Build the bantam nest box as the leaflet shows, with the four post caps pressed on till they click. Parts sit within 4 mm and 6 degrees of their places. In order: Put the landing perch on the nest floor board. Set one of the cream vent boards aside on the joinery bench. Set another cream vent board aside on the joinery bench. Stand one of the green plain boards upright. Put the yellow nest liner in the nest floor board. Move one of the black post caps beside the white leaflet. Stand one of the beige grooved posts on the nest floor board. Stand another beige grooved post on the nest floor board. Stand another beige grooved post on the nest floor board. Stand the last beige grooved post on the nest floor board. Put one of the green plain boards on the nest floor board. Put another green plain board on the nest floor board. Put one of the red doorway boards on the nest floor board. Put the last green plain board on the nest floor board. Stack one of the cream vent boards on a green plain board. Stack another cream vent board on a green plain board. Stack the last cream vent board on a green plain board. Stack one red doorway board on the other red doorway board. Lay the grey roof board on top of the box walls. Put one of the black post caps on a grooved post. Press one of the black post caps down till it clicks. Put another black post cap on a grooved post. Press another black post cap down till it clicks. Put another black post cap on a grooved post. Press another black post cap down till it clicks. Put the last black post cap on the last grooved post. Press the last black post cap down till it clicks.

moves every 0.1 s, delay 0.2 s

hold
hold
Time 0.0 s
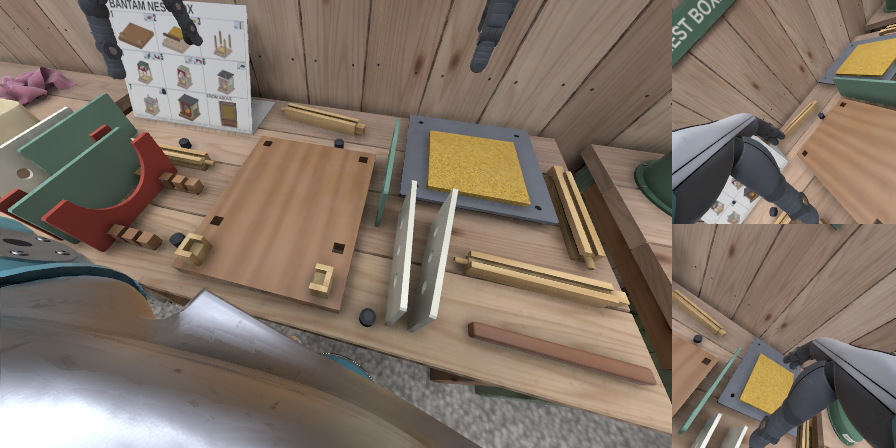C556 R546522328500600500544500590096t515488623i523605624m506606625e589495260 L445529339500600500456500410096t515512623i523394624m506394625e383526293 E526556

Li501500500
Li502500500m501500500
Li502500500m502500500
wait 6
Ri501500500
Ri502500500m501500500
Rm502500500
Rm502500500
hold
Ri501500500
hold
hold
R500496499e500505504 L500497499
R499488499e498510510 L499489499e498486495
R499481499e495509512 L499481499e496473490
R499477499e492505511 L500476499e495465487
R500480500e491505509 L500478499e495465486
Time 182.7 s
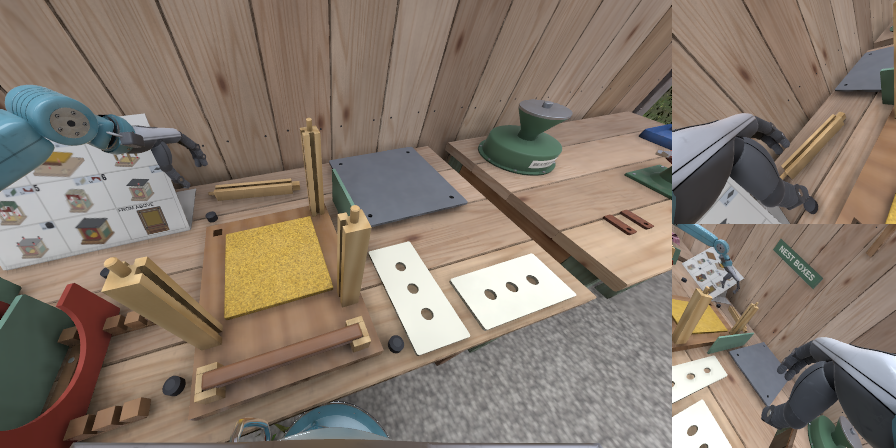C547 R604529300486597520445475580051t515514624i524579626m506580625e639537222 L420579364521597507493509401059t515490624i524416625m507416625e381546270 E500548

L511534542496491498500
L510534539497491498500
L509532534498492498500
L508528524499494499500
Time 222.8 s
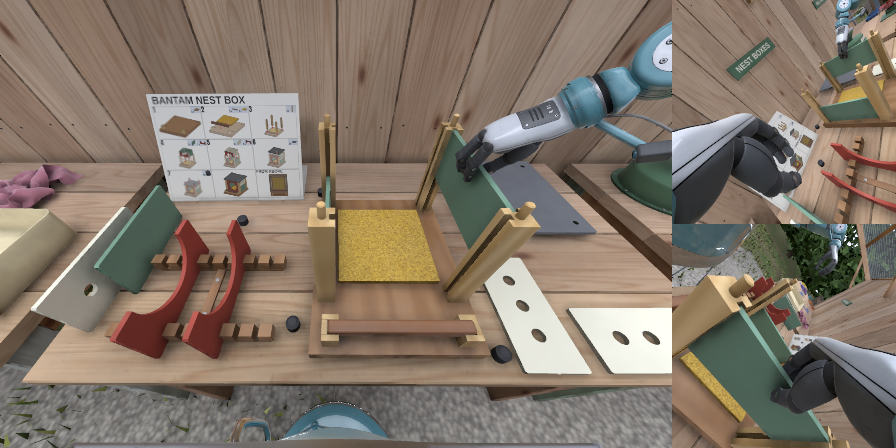C547 R566562336492595531400491499003t514538624i523556625m505557625e630530265 L404529300514597520445525420023t515472624i524435625m507434625e369529216 E500548

R501539500
R501537500
R500529500
R500520499
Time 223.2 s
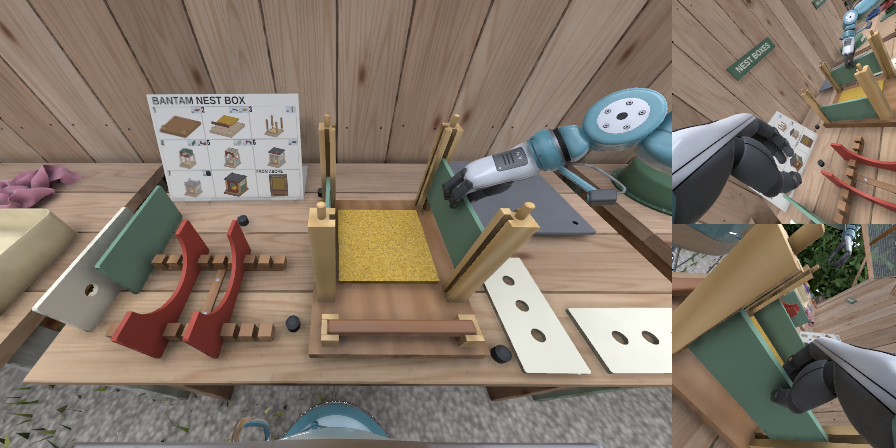C547 R566579337491594532400491499003t514538624i523556625m505557625e631535264 L404529301514597520445525420023t515472624i524435625m507434625e369529216 E500548

R500513500
R500509500
hold
hold
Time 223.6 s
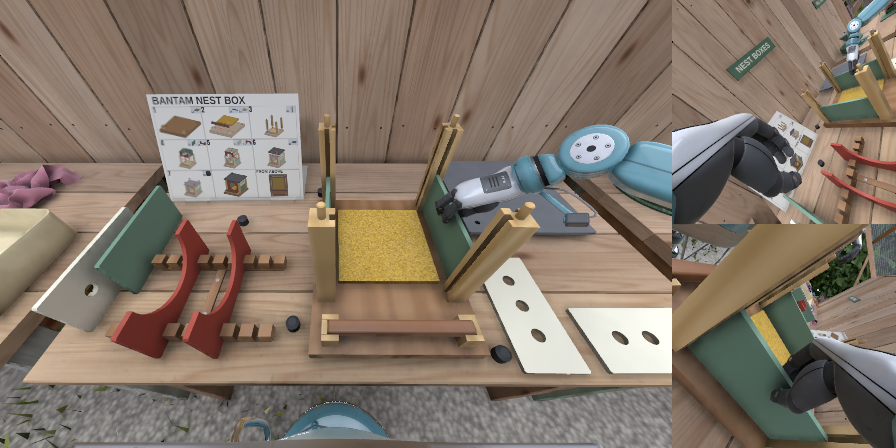C547 R567589336491594532400491499003t514538624i523556625m505557625e631538264 L404529301514597520445525420023t515472624i524435625m507434625e369529216 E500548

hold
R500501500t501511496i499493497m500495497 L505507502499503500500t500505500i500495500m500495500
Rt500499500i500499500m500499500 L512515505497507500500
Ri500501500m500501500 L519524509495512501500
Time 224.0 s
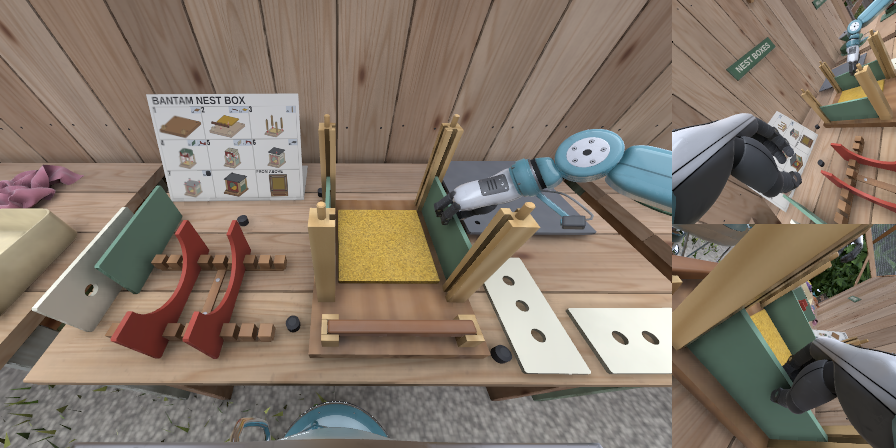C547 R566590337491594532400491499003t514538624i523556625m505557625e631539264 L404529301514597520445525420023t515472624i524434625m507434625e369529216 E500548

Rt500499500i500502500m500502500 L523530512494516501500i500498500
Rt500499500i500502500m500503500 L526533513494518500500
R500499499t500498500i500503500m500503500 L527534513493518500500
R501490496t501492500i500508500m500507500 L527535513493518500500
